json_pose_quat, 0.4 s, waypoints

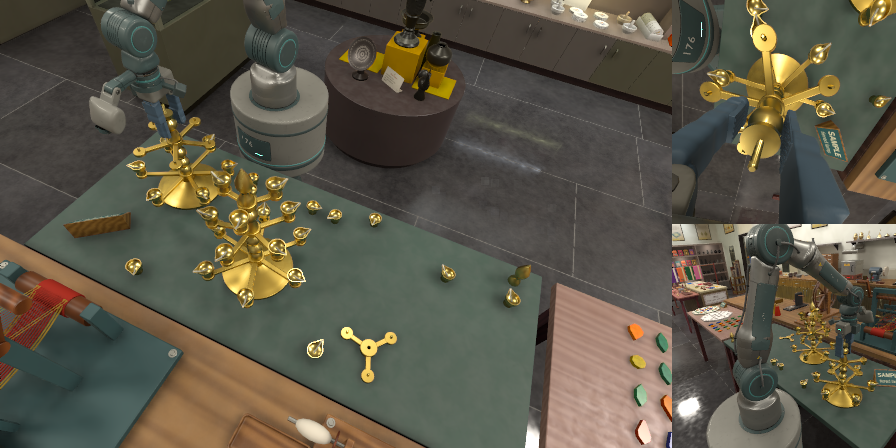R 459 -7 231, 0 0 -100, 98 18 0, 44. Base. Camera 874 710 878, -53 -26 -81, -54 84 9
{"arm": {"position": [0.459, -0.007, 0.231], "rotation": [0.001, 0.642, 0.767, 0.002], "gripper": 0.044}, "base": [0.000, 0.000, 0.000]}

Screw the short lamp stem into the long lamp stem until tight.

{"arm": {"position": [0.447, 0.008, 0.230], "rotation": [0.001, 0.203, 0.979, 0.002]}}
